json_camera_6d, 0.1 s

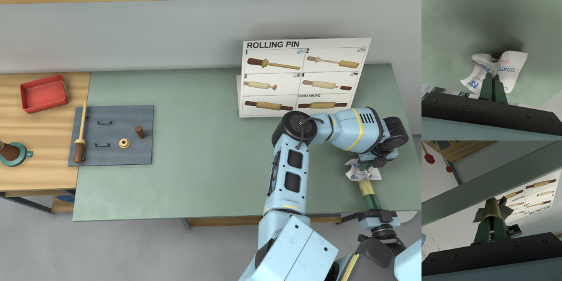R 532 176 1067, -7 -84 54, -99 -2 -17, 10. L 524 91 1082, 2 55 84, 100 -7 2, 4. Base. Camera 1097, 0 -37 -93
{"right": {"position": [0.532, 0.176, 1.067], "rotation": [-0.155, 0.541, 0.827, -0.985, -0.023, -0.169], "gripper": 0.010}, "left": {"position": [0.524, 0.091, 1.082], "rotation": [-0.072, -0.835, 0.546, 0.997, -0.073, 0.021], "gripper": 0.004}, "base": [0.000, 0.000, 0.000]}

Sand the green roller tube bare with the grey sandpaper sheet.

{"right": {"position": [0.531, 0.177, 1.067], "rotation": [-0.119, 0.544, 0.831, -0.990, -0.002, -0.141], "gripper": 0.022}, "left": {"position": [0.523, 0.085, 1.092], "rotation": [-0.073, -0.836, 0.543, 0.997, -0.072, 0.023], "gripper": 0.006}, "base": [0.000, 0.000, 0.000]}
